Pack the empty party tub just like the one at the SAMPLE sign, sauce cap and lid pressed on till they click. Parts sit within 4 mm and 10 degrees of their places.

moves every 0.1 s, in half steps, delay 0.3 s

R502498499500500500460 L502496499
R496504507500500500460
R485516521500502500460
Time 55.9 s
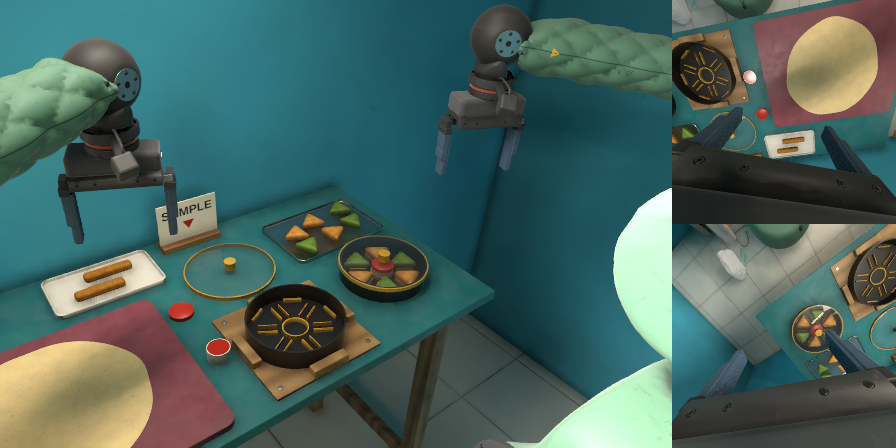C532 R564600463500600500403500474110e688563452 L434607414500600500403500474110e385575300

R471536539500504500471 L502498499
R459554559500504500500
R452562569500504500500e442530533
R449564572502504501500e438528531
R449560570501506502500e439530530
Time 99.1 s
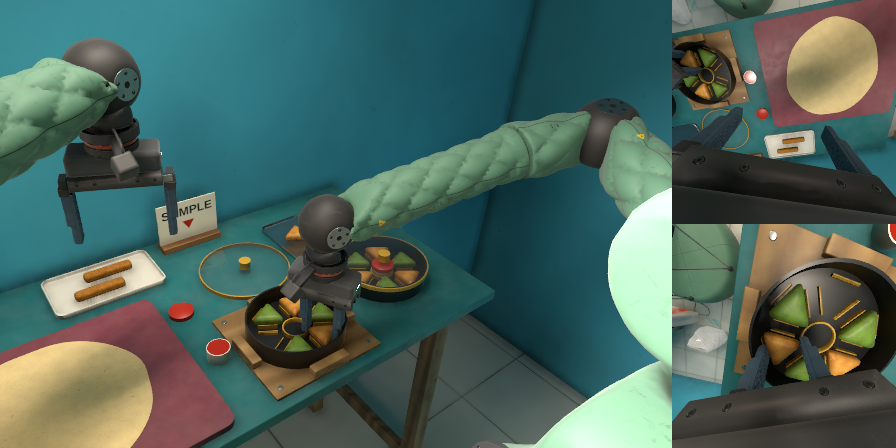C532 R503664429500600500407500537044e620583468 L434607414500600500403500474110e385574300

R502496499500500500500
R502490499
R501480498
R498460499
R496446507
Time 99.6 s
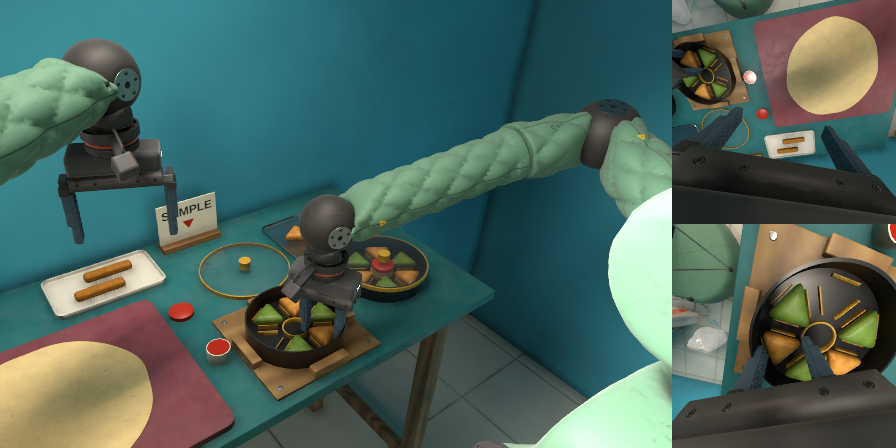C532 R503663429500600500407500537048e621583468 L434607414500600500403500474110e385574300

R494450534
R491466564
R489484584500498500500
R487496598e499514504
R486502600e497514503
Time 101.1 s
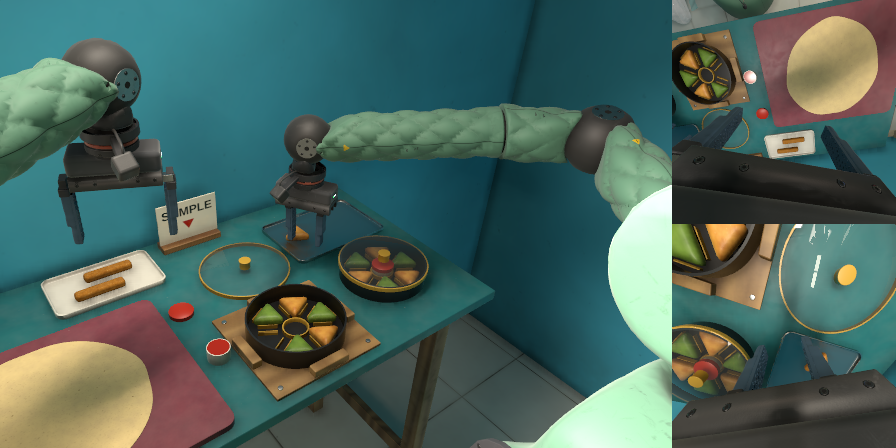C532 R494654487500600499407500536048e619586469 L434607414500600500403500474110e385574300

R493500550e464516495
R497502524
R502504507
R503504497
R502502499
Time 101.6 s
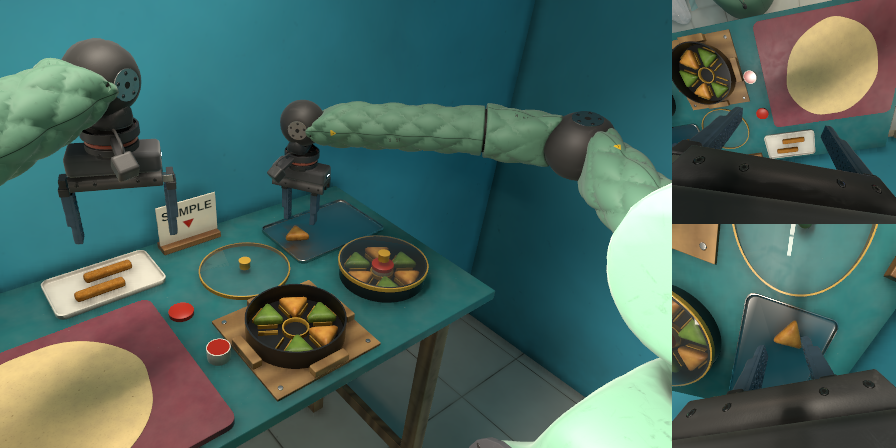C532 R491655507500600500406500535048e612589468 L434607414500600500403500474110e385574300

hold
hold
hold
R501504498500500500512
R501512498
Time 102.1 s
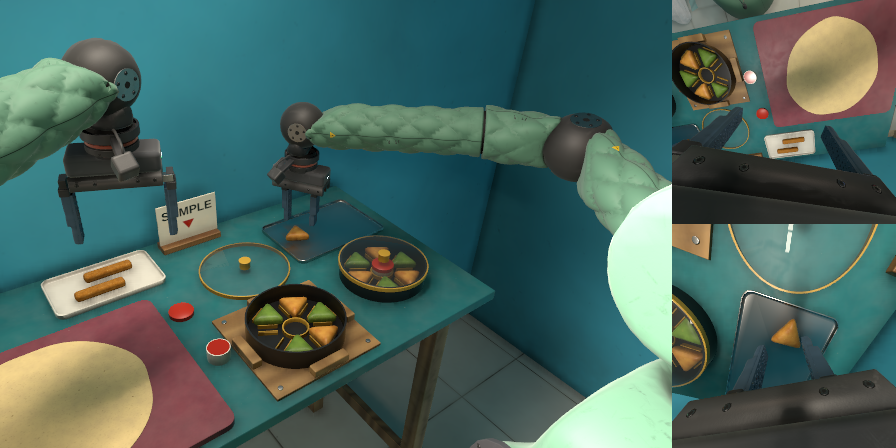C532 R491657507500600500406500535048e611589468 L434607414500600500403500474110e385574300

R501526498
R501532498
R501530498
R502520499
R502508499
R502500499
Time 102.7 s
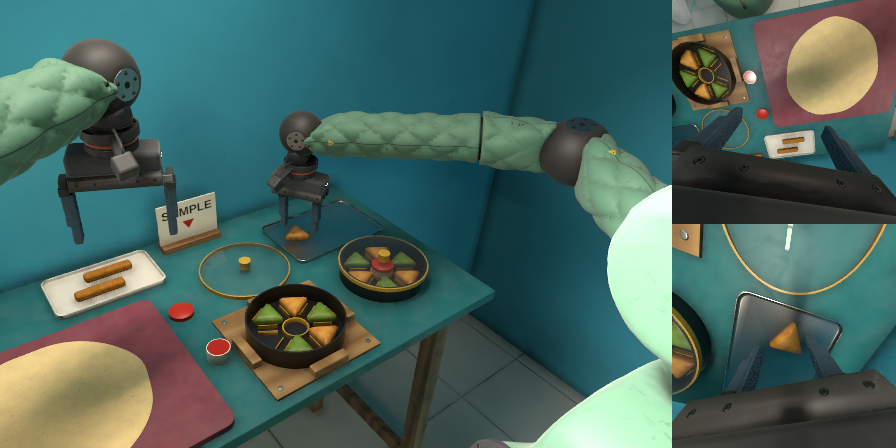C532 R490662507500600500406500535060e611592469 L434607414500600500403500474110e385574300

hold
hold
R502496499499498502483
hold
R502498499500500500500
hold
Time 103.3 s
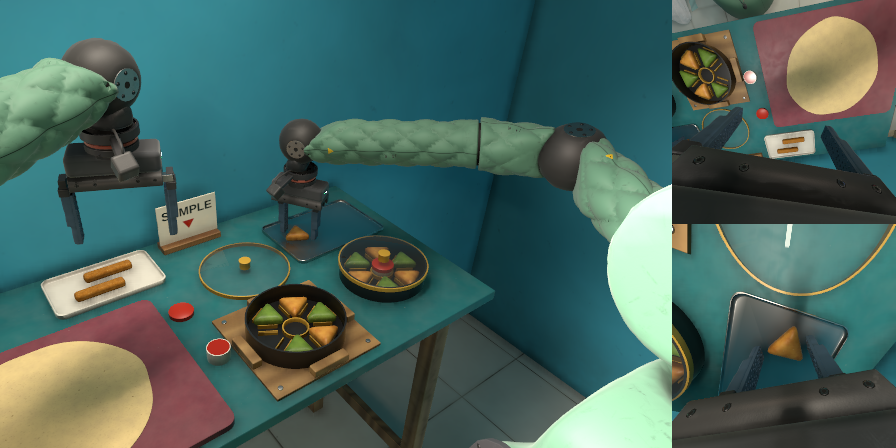C532 R490665507500600500406500535060e611594469 L434607414500600500403500474110e385574300

R501486498
R502464499
R502442486500494500497
R500432465500480500500
R496442438500470500500
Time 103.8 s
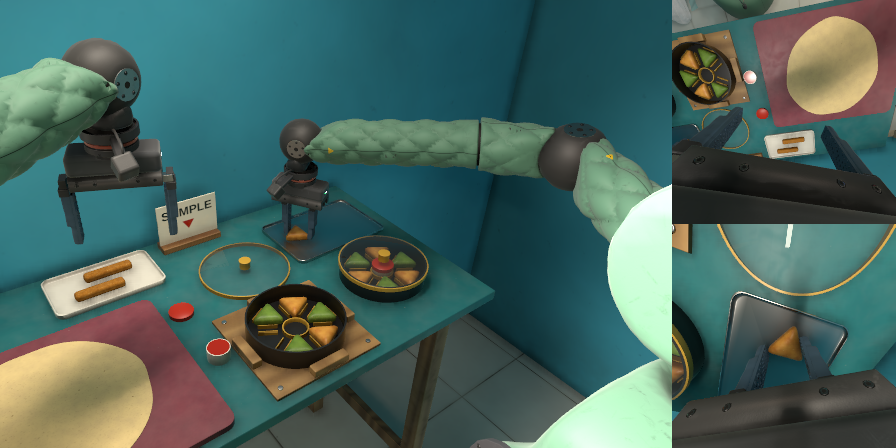C532 R490665507500600500406500534044e611594469 L434607414500600500403500474110e385574300

R493464412500464500500
R493486393500462500500e496494499
R492498389500462500500e494498498
R492500387500462500500e488502498
R492500389498462499500e486506498
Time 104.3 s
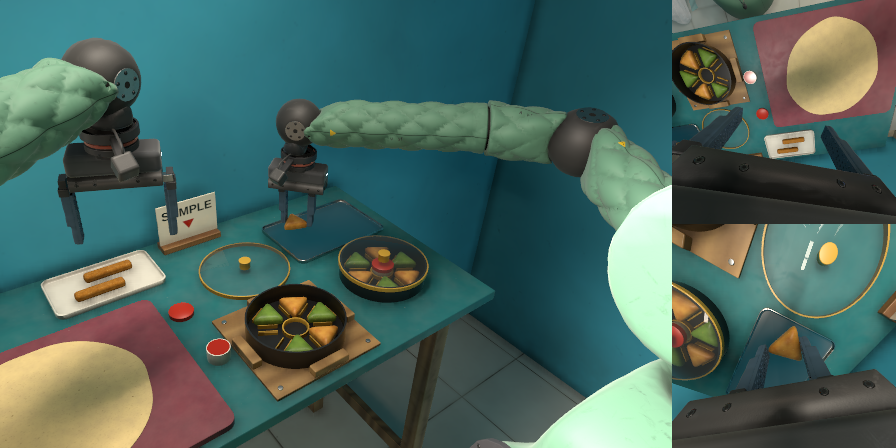C532 R489651495500600500401500516044e613587468 L434607414500600500403500474110e385574300

R490498388498462499500e478506497
R491500384500462500500e476506497
R492498389500464500500e472504496
R492498387498462499500e468504495
R490498386498462499500
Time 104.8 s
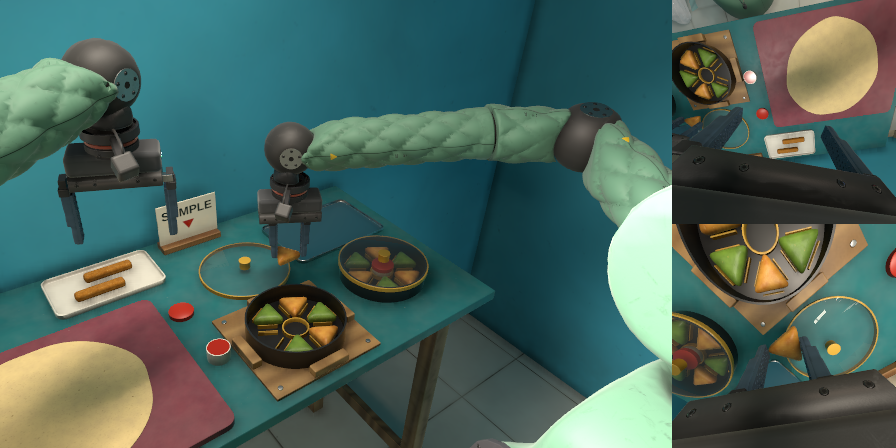C532 R486652466500600500402500480044e613585468 L434607414500600500403500474110e385574300

R490500388498462499500
R492500403500468500500
R496500424499476502500
R499500454499484502500
R501504482
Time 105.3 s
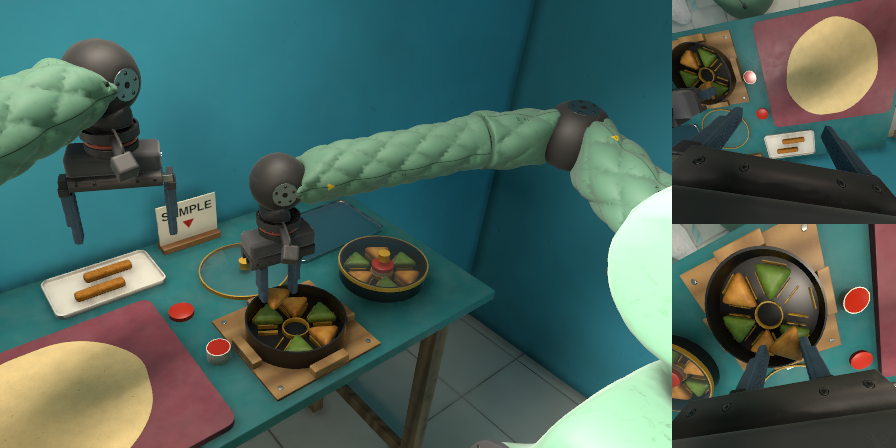C532 R483652437500600500414500448044e606584466 L434607414500600500403500474110e385574300

R502504494
R501502498
R501500498
hold
hold
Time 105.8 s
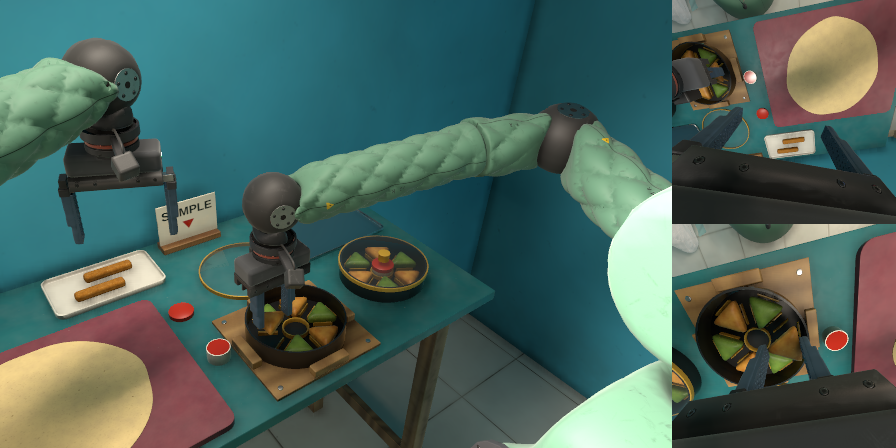C532 R483654426499600500422500438044e602585466 L434607414500600500403500474110e385574300

hold
R502504501500502500500
R501514502500504500500
R502524501
R502530499
R502528499
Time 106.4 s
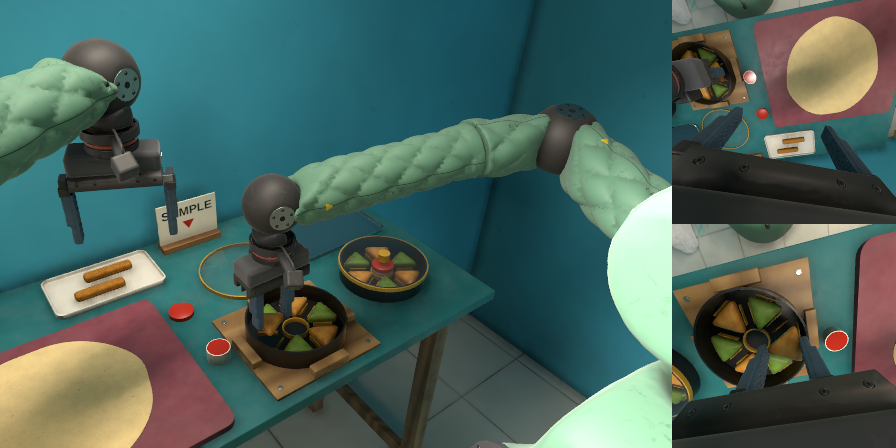C532 R482654426499600500421500438044e602585466 L434607414500600500403500474110e385574300

R502522499
R502514499
R502510499
hold
hold
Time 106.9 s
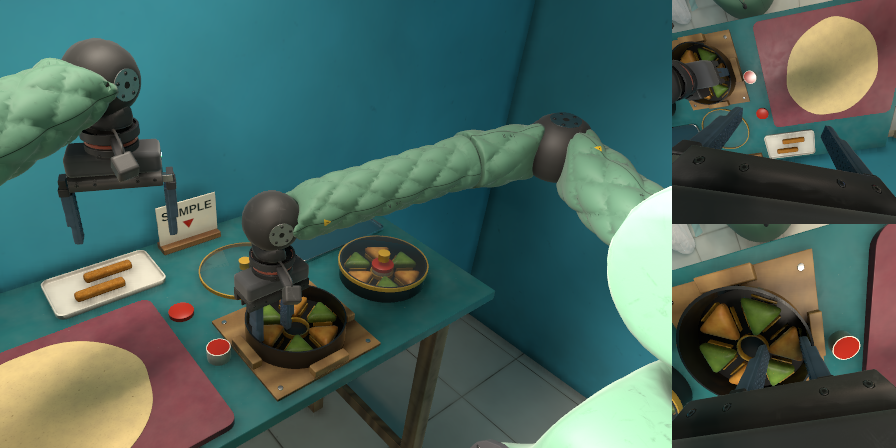C532 R482662426500600500420500439044e601589466 L434607414500600500403500474110e385574300

hold
R501498498500500500504 L502496499500500500460
L502496499500500500460
L502496499500500500460
R502496499 L502496499500500500469
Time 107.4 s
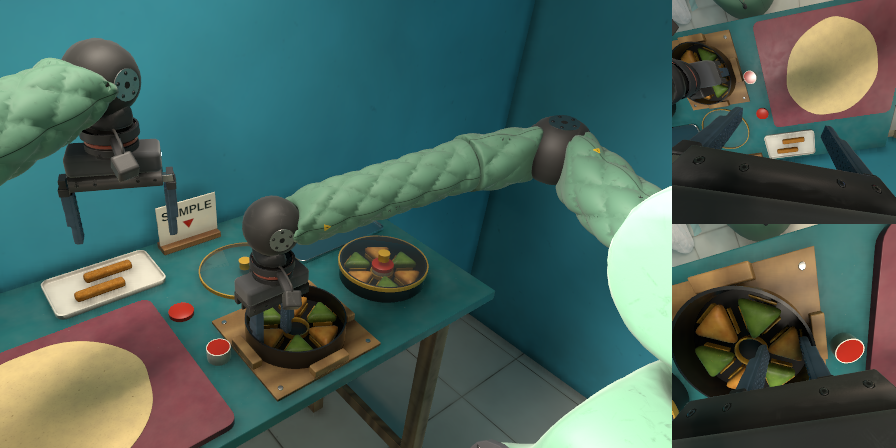C532 R482664426500600500420500439044e601590466 L434607414500600500403500474110e385574300

hold
hold
R502492499
R504486499
R504470499
R506452502e501480498
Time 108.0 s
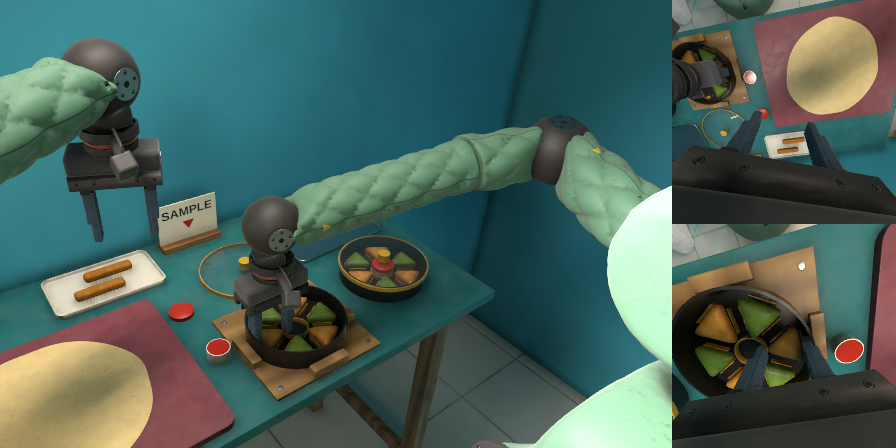C532 R482664426500600500420500439048e601590466 L434607414500600500403500474060e385574300

R511430505e507464496
R517412507
R534408512 L504504501500504500500
R557410526 L505514510500512500500
R581432537 L508534521499520502500
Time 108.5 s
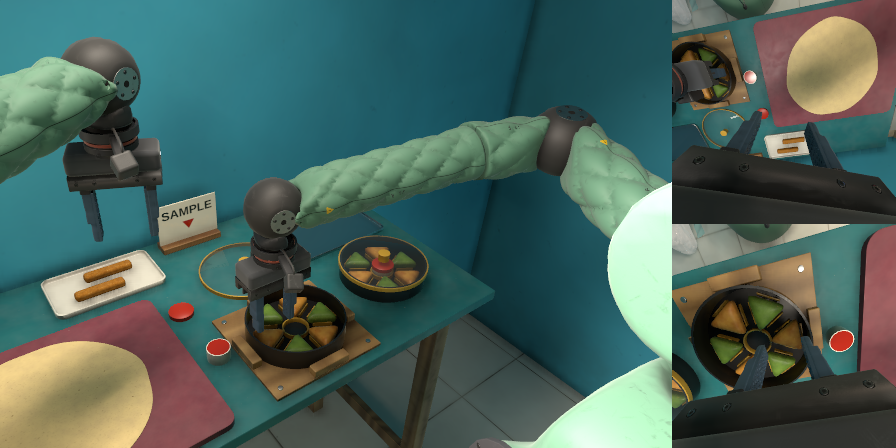C532 R483654427500600500420500439048e603584466 L434607414500600500403500474060e385574300

R595456545 L511550533501530502500
R603476548e598500509 L510562536500538500500
R605488548e603504506 L509566538500540500500
R605496548e604510502 L509564538502540501500e498514548
R606500549e603516498 L511562539502540501500
